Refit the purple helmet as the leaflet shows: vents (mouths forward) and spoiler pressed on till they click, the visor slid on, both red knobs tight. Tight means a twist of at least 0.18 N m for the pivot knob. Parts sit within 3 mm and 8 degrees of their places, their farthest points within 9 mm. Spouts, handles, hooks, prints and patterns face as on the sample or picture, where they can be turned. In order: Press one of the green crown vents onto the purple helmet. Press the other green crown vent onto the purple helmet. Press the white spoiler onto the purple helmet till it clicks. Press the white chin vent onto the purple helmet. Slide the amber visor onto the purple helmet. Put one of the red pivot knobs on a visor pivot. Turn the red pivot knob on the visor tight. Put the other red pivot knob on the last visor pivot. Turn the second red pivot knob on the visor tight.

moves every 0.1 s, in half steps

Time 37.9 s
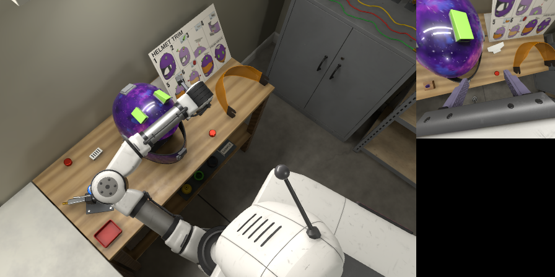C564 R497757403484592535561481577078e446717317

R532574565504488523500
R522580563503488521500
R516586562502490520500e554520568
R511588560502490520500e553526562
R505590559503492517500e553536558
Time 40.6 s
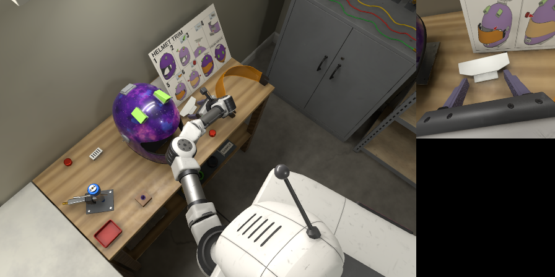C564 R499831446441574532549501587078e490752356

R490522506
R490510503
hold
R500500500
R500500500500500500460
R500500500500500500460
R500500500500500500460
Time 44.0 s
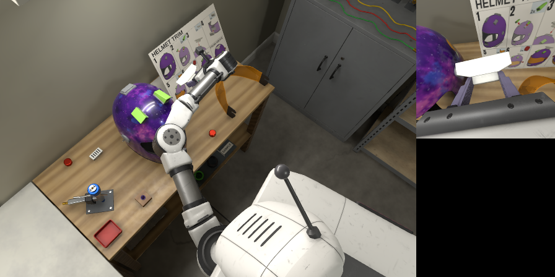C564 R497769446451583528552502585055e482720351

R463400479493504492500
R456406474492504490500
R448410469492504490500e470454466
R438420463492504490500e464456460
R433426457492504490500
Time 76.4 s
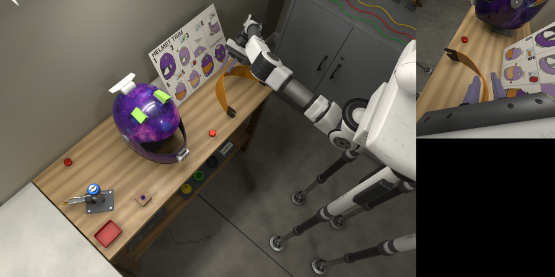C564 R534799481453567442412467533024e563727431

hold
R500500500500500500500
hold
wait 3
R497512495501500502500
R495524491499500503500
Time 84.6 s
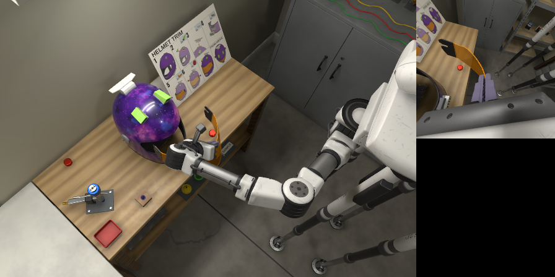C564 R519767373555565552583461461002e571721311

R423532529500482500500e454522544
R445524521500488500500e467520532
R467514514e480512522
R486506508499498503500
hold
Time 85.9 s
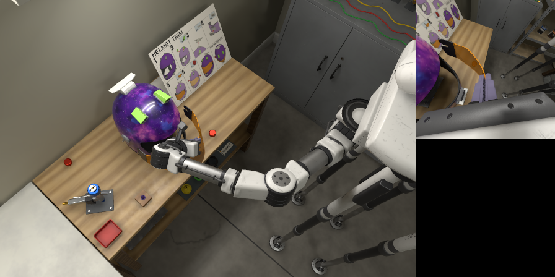C564 R505772378549566557587461469002e562726319

R480506518
R476508527
R471508530500500500500
R471506530
R473504526
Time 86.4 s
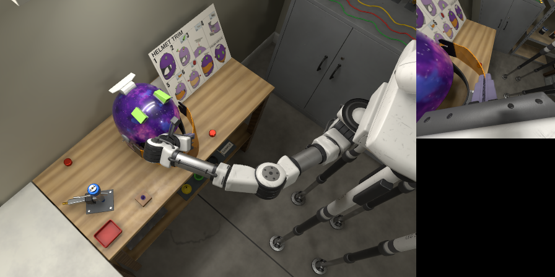C564 R499774384550565557587461469002e556731326

R478502522500500500500
R478500519
R480500518
R480500518
R480500518
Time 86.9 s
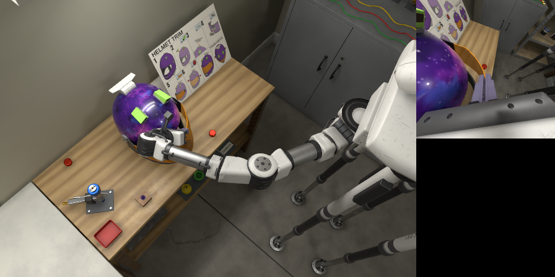C564 R493774389550566557587461470002e552732334

R482500517502500503500
R487500514503500510500
R490500510505502518500e507490487
R493500508506502519500e509490479
R494498506506502519500e512488477
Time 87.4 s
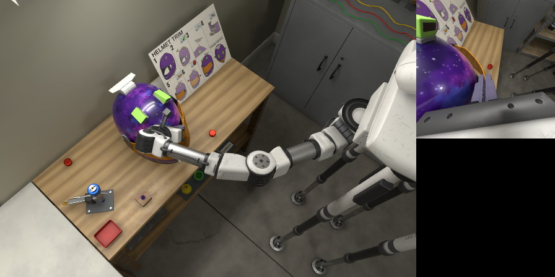C564 R490775392544568559590469469003e551732335

R495498503506500515500
R497496502504502511500
hold
hold
R500498500502500503500
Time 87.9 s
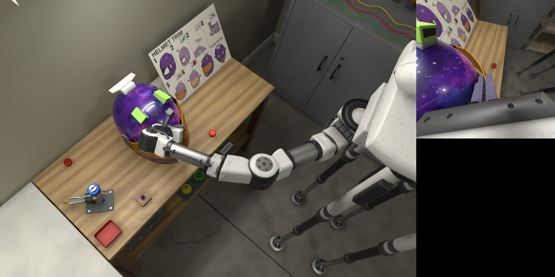C564 R489775393540570560591475468003e552731333

hold
hold
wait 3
R498498501
R497500502
R495502503
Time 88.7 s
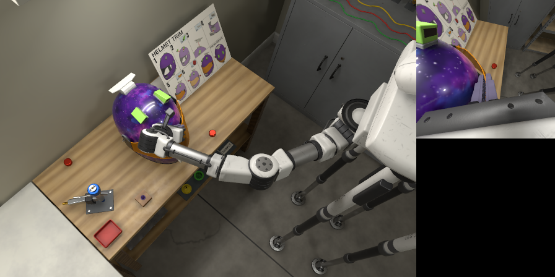C564 R489775393540569560592475468003e552731333

R495502503
R493502504
R493504504502500503500
R493504504
R491506505504498503510
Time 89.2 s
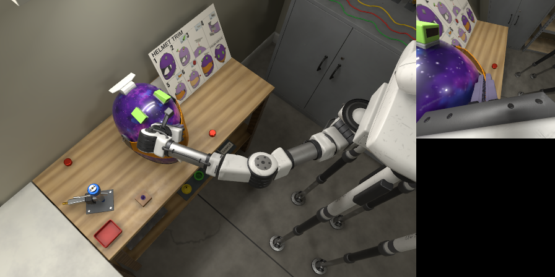C564 R488775393540569560591475468003e552732334

hold
hold
R491506505502500503500
hold
hold
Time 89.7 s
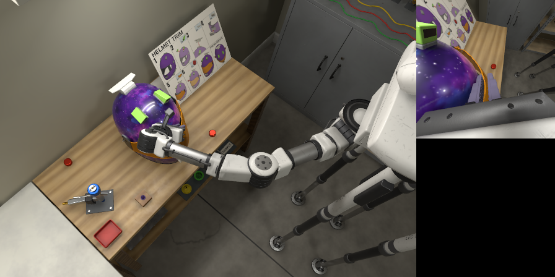C564 R489775393541569560591475467010e551732334

hold
R486504508
R486500508
R486492508503496505500
R485484506
R489476504503496510500
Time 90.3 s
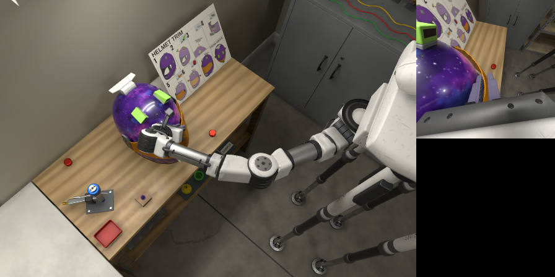C564 R489775393541569560591474467011e552732334

R493468499504498511500
R504474486506498515500
R518494471508498514500e532508439
R524502466508498514500e540514432
R524504468505498513500e536516441
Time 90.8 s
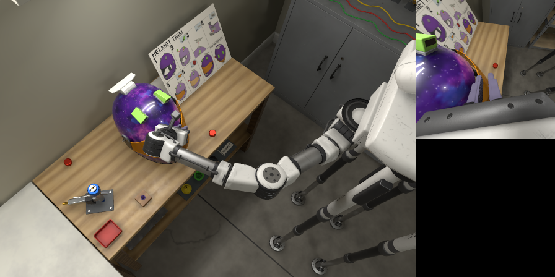C564 R492771389533570563593486467013e558731323

R516518480502500508500e525514463
R506528490502500503500e512512484
R498536497501500502500e501514497
R494528501e497516502
R493518504
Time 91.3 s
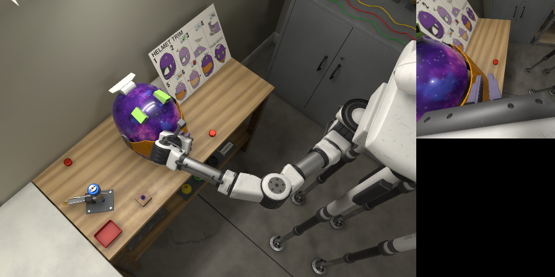C564 R493777386530571564594490467013e561734319

R492510507
R489504509
R489504509
R491504509
R493504508
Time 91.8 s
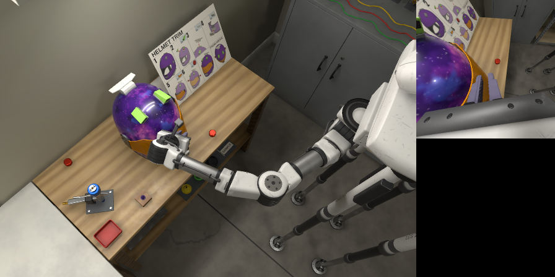C564 R491778387530571564594490467013e559736321

R493504508
hold
hold
hold
R500500504
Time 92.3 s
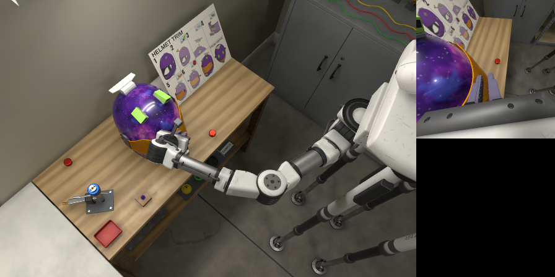C564 R491778387530571564594490467012e558736322

R508496498
R521490488
R535486481499502503540
R550498486493504508500e537476456
R559518504486508512500e540476457
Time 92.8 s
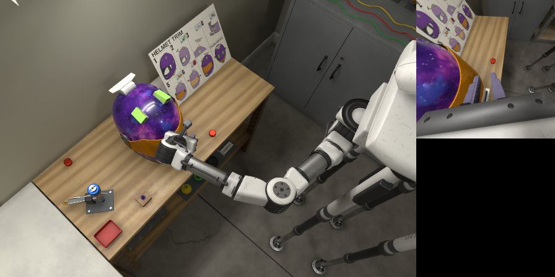C564 R499778385528574561594492466030e564733315

R567538522482512517500e533478465
R568550535479514521500
R565562542476514523500
R558564546475516521500
R550570548475516521500e486476519
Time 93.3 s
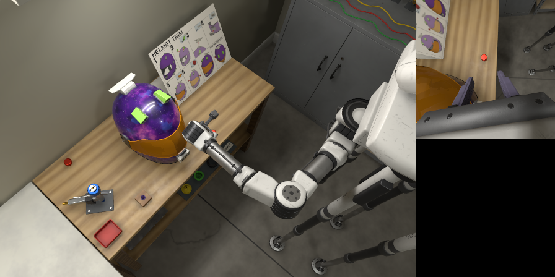C564 R515792395520589541589501455053e569728310

R542576550474516519500e475476532
R533578550474516519500e464482546
R525580553476518518500e456488557
R516584553475516516500
R510586551477516515500
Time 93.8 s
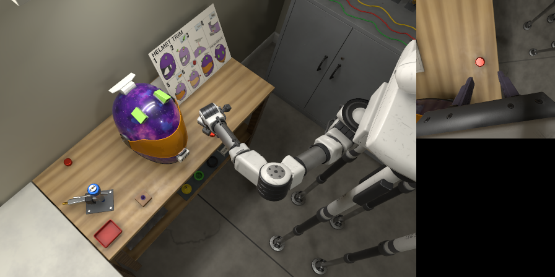C564 R522813408510598517581502442053e560724323

R505576545478514514500
R503564537481512511500
R501544527486508508500e473504554
R502528515491504505500
R499512507497502504500
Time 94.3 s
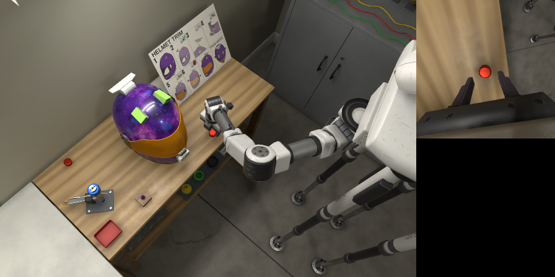C564 R522826415504600504576500435053e550727338

hold
R500500500
hold
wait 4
R504512503
R506526506499500498500
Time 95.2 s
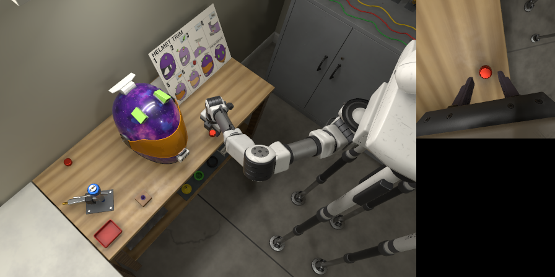C564 R522827416503600504576500435053e550727338

R505534504
R501530502
R500522500
R500512500
R500506500
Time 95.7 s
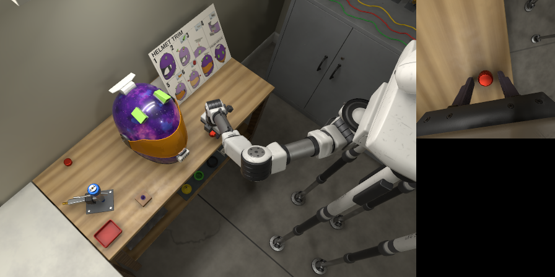C564 R523833416504600504576499435053e549732340

hold
hold
R500500500500500500460
R500500500500500500460
R500500500500500500460
R500500500500500500460
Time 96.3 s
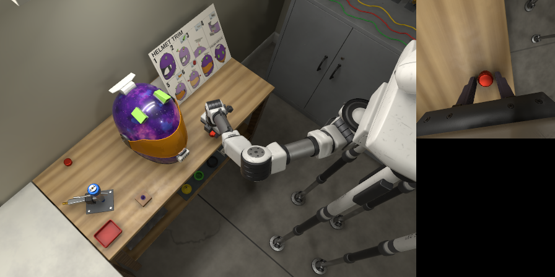C564 R523833416504600504576499435035e549732340

R500500500500500500465
hold
R500498500
R500492500
R500482500
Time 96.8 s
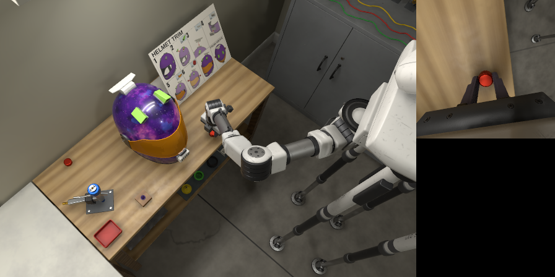C564 R523832416504600504576500435030e549732340

R500466500e503474498
R500454500
R500458500
R500472500
R500486500
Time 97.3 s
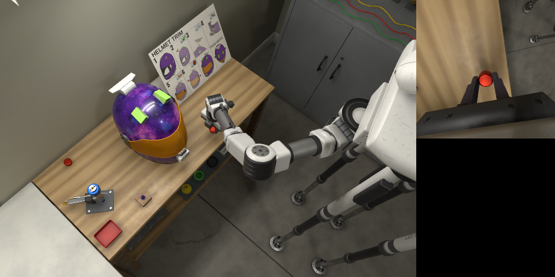C564 R523823417504600504576500435030e550726339

hold
hold
hold
R497496502497500504500
R491490505492500507500
R484482511486500512500
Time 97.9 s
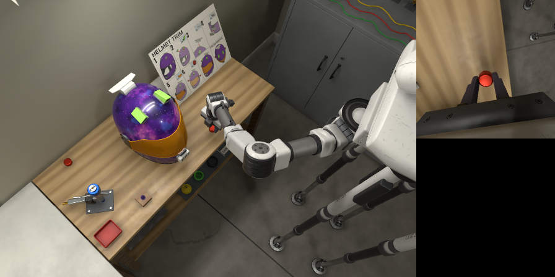C564 R522822417501600500576499435030e550724340

R475474516480500518500
R469468518474500524500e488452573
R465464519471500525500
R463464520471500525500e490472577
R463466520471500525500e489498566
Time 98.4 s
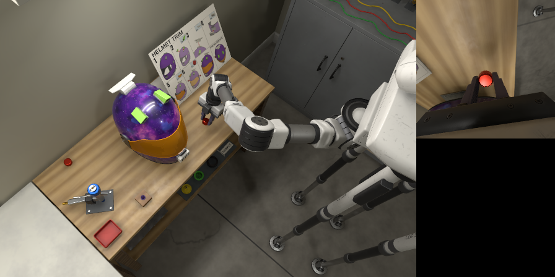C564 R513814422481595477576499435030e547715357

R464466522472500527500e491500569
R464468522470500528500e494498575
R464468522470500528500e494508572
R466470521471500525500e496514566
R466470521471500525500e499514572
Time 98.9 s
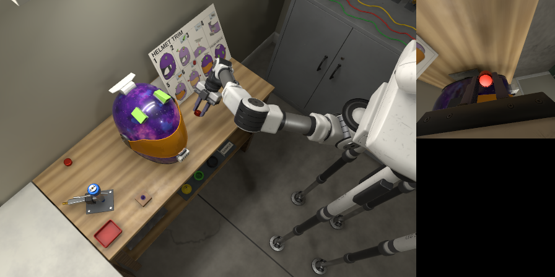C564 R504805427460579453576500435030e545717375

R463468520469500526500e505502575
R466470521469500526500
R467470523472500527500
R467470523472500527500
R467470523471502525500
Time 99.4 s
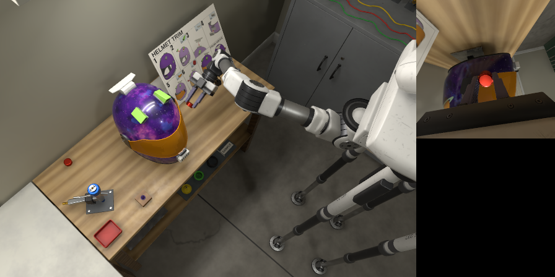C564 R495797433445553435576500435030e546719394

R468470525471502525500
R468468525471500525500e520522573
R468466525469500526500
R468468525471500525500
R471470523472500525500
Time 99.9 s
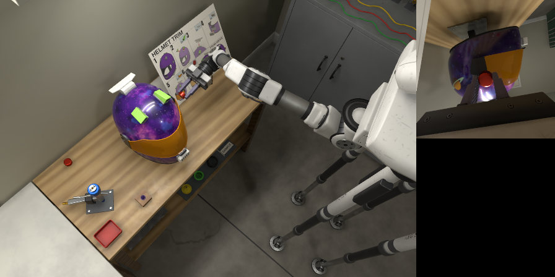C564 R486789439437521425576499435030e551726411

R475472521476500523500
R482478517482502517500
R490486510490502510500
R495494503
R498498501498500501500
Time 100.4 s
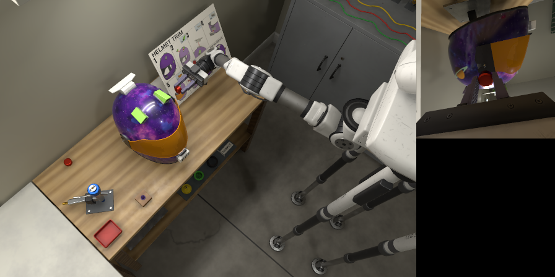C564 R483785442435505424576500435030e554732419

hold
hold
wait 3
R493512492
R486522483
R480526477e487526480
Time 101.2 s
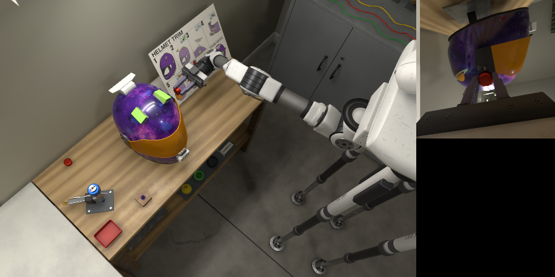C564 R482787440435505424576500435030e554734418

R481518478500498500500e482526476
R486510483
R491500491
R493496495
R493496495
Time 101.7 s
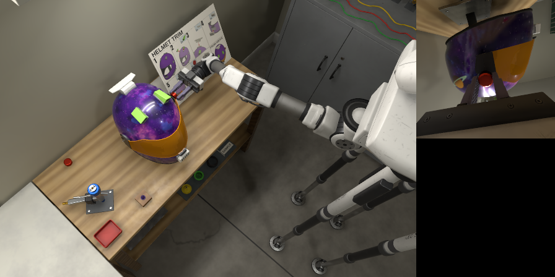C564 R478789437436505424576500435030e551737414

R494496497
R495496496
R494496494
R493498492
R493498492
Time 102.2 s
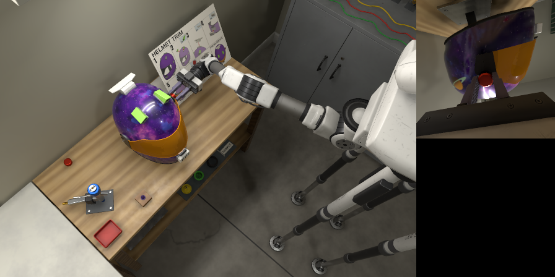C564 R477789435435506424576500435030e551737413

R494498494494500494500
R494498494470504466500
R494498494444506437500
R495500496430508420500
R495500496425508416500e496504493
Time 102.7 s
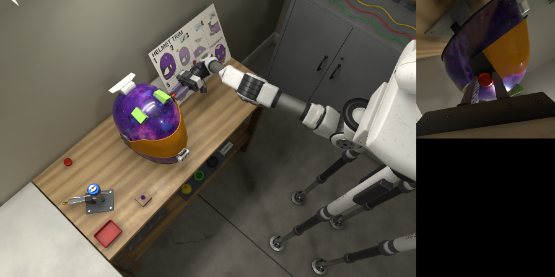C564 R477789435436506423566453441030e551736414

R495500496425510416500
R495500496425510416500
R495500496427508415500e498496492
R495500496426508413500
R495500496426508413500e494500490
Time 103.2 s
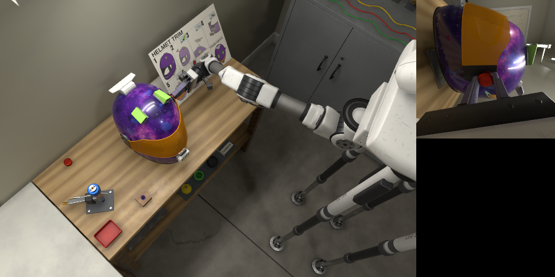C564 R477789435436504423504400492030e551737414

R496500497428508412500
R496500497429508414500
R496500497429506414500e500494496
R496500497426506413500
R496500497426506413500e498502497
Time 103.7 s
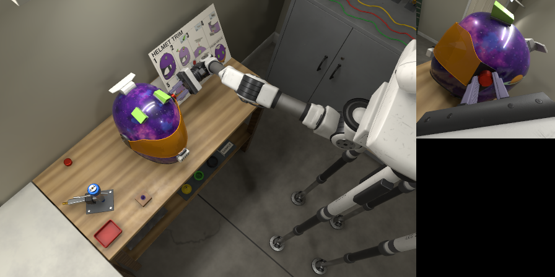C564 R477789435436505424437439549030e551737414

R496500497427508415500
R496500497425508416500
R497500499425508416500e500498496
R499500498425510414500
R499500498427510415500e495498491
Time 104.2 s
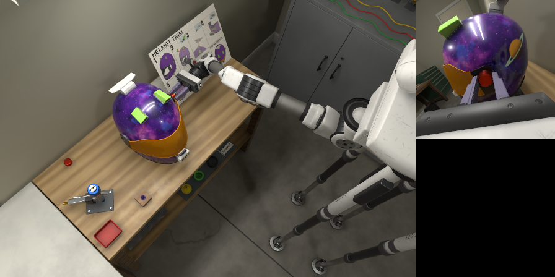C564 R477789435436505423429533562030e551737414

R499500498427510415500
R500500500427510415500
R500500500426510413500e497496499
R500500500426508413500
R500500500426508413500
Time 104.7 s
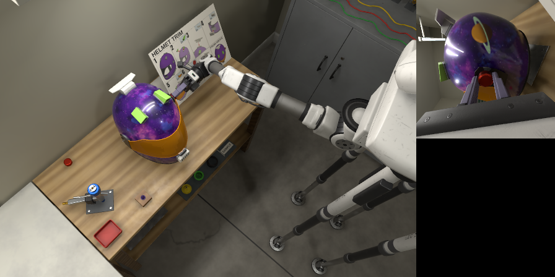C564 R477789435436504423485597518030e551737414

R500500500428508412500
R500500500434508418500
R500500500459504447500
R501500502486502478500
hold
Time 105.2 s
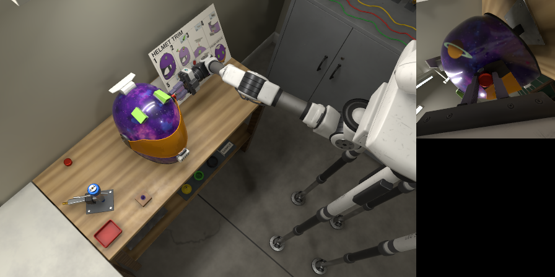C564 R477789435435505424537589474030e552735415

hold
R503502501502500499513
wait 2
R504502503506500503500
R504502503531498531500e498500501
R500502500555494561500
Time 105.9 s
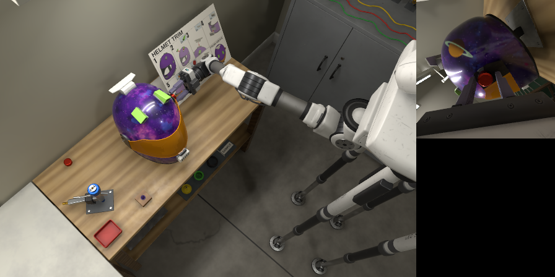C564 R477789435435505424529594481043e552735415

R499502498569492578500
R499502498573494581500e492510486
R500498500574494583500
R500498500572494584500
R499502498572492584500e494514490
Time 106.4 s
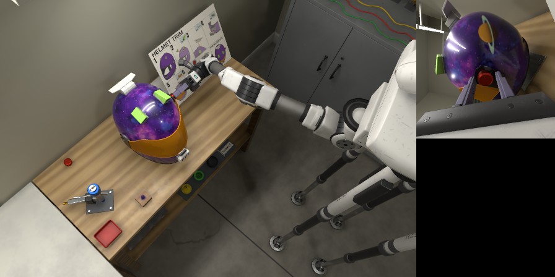C564 R477789435435506424460582540043e550738412

R499502498572492584500
R500498500574494583500
R500500500572494584500
R500500500572494584500e496514489
R500502500571494582500
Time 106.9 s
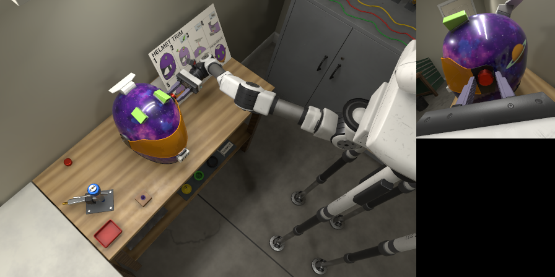C564 R477789435435505424424498565043e549742409

R500498500573494581500
R499500498574492583500e497514490
R500500500572492584500e501506497
R500500500572492584500e501502502
R501498502572494584500e502496499
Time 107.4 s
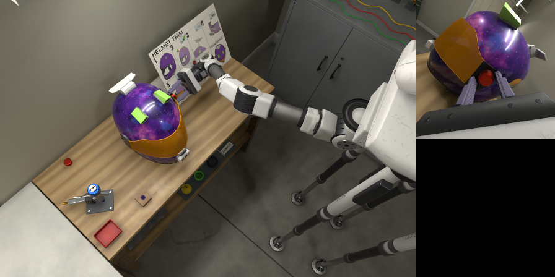C564 R477789435436506424456416531043e548745407

R500500500572494584500e500502500
R500502500571494582500e500500500
R500500500573494581500e498500501
R500498500574494583500e498500501
R500500500574492583500e501502502
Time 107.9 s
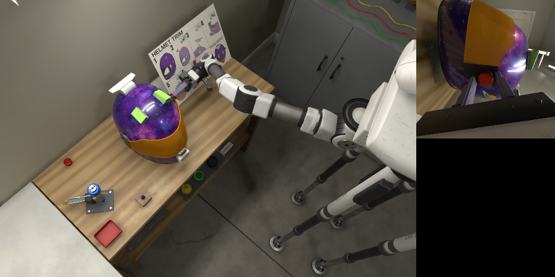C564 R477789435435505424527408471043e548745407

R500502500574492583500e501500502
R500500500568494577500e499498498
R500500500543496549500
R500500500516498521500
R500500500
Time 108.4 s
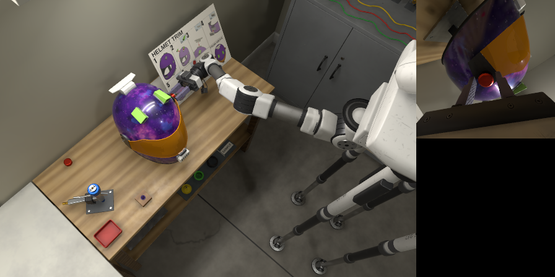C564 R477789435436506424566454441043e548745407

R500500500500500500460
R500498500500500500460
R500500500500500500460
R500500500
R500500500500500500466
